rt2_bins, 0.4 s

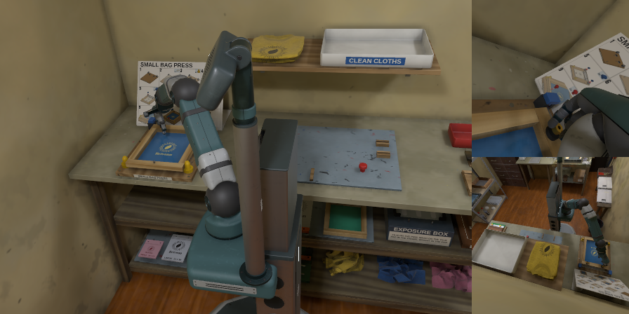R 490 -550 78, 4 -6 -100, 60 -80 7, 44, tips 15 4 123, 16 83 125, 6 44 75. Base. Camera -243 925 1004, 22 -79 -57, -97 -22 -7

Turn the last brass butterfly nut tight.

0 124 114 128 128 128 124 128 128 128 128 128 132 127 128 128 128 128 128 128
